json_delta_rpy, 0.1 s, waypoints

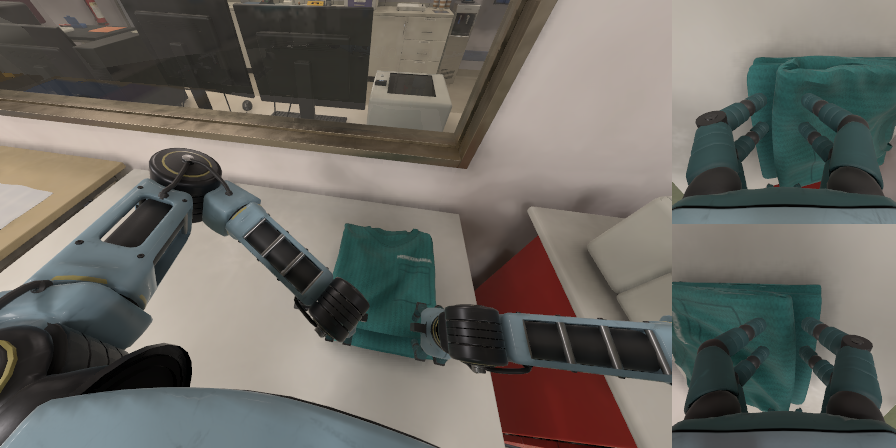R 310 -136 118, 26 2 -97, -96 -7 -26, 36, tips 19 -26 131, 19 26 131, -19 26 131, -19 -26 131. L 297 49 118, 26 2 -96, 96 6 26, 35, tips 19 25 131, 19 -26 131, -19 -26 131, -19 25 132. Base. Head 15 50. Camera 127 19 659, 62 17 -77, 26 -97 0

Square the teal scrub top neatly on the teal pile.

{"right": {"position": {"x": -0.3, "y": 0.3, "z": -5.9}, "rotation": {"roll": 0.0, "pitch": 0.0, "yaw": 0.7}, "grip": 0.24, "thumb": {"thumb_x": 0.0, "thumb_y": 5.5, "thumb_z": -1.0}, "index": {"index_x": 0.0, "index_y": -9.0, "index_z": -2.5}, "middle": {"middle_x": 0.0, "middle_y": -9.0, "middle_z": -2.5}, "ring": {"ring_x": 0.0, "ring_y": 10.0, "ring_z": -2.5}}, "left": {"position": {"x": 0.3, "y": -0.1, "z": -6.4}, "rotation": {"roll": 0.2, "pitch": 0.0, "yaw": -0.7}, "grip": 0.24, "thumb": {"thumb_x": 0.0, "thumb_y": -5.0, "thumb_z": -1.5}, "index": {"index_x": 0.0, "index_y": 7.5, "index_z": -2.0}, "middle": {"middle_x": 0.0, "middle_y": 7.5, "middle_z": -2.0}, "ring": {"ring_x": 0.0, "ring_y": -8.5, "ring_z": -2.0}}, "base": {"forward": -0.3, "left": 0.0, "turn_left": 0.0}, "head": {"pan": -0.1, "tilt": 0.0}}
